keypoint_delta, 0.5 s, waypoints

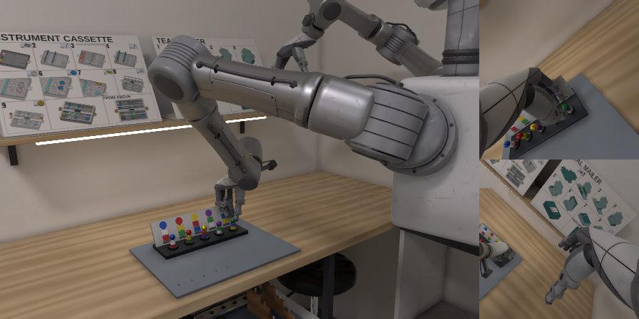R 150 45 1183, 0 100 0, -73 0 69, 104, tips 9 -10 133, 25 112 135, 7 113 135, -11 113 131. L -30 426 1101, 0 100 0, 56 0 -83, 18, tips 16 -33 134, 26 -68 136, 7 -68 135, -11 -43 71. Base. Camera 497, -1 23 97, 100 2 0

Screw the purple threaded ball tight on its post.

R501500501499500499499500499t500500500 L492482496511500522488500473t500500500i500500500m500500500r500500500 B500500500
